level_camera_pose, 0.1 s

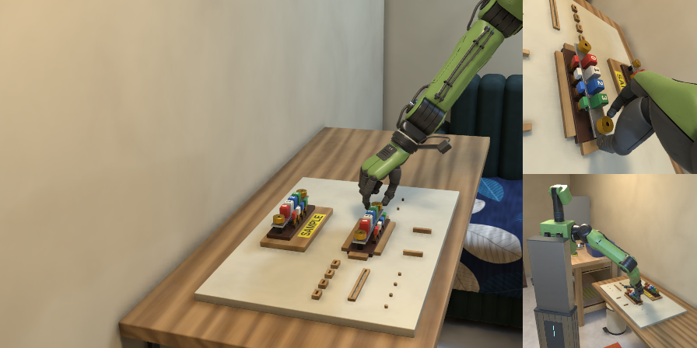R 234 601 1426, -12 98 15, -89 -4 -45, 18, tips 15 24 124, 15 70 125, 6 43 74, -10 40 66. Base. Camera 1491, -2 34 94, 100 5 0
R559650607488598515411496455018t500500500i500500500m500500500r500500500 B500500500

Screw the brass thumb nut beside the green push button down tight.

R559650607488598515411496455014t500503500i500496500r500500499
